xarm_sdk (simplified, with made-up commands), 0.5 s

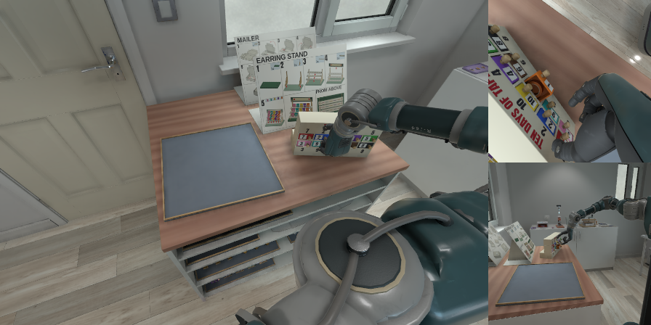R 235 -647 955, 66 -55 -52, -50 20 -84, 33, tips 15 16 124, 15 84 125, 7 44 74, -10 40 66, -22 39 59. Base. Head -50 48. Camera 100 -67 1423, 43 -51 -74, -77 -64 0
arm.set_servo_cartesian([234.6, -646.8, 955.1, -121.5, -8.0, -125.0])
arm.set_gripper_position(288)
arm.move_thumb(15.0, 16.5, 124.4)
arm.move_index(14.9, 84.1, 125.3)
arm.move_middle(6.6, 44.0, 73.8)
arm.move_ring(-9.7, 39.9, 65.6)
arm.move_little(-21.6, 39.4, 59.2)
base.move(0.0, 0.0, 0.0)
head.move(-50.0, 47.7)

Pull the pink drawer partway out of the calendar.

arm.set_servo_cartesian([229.8, -634.7, 937.9, -135.9, -15.7, -107.2])
arm.set_gripper_position(33)
arm.move_thumb(15.8, 38.8, 120.5)
arm.move_index(16.9, 56.4, 121.4)
arm.move_middle(6.6, 44.0, 71.8)
arm.move_ring(-9.7, 40.9, 63.6)
arm.move_little(-21.3, 39.3, 58.9)
base.move(0.1, -0.1, 0.0)
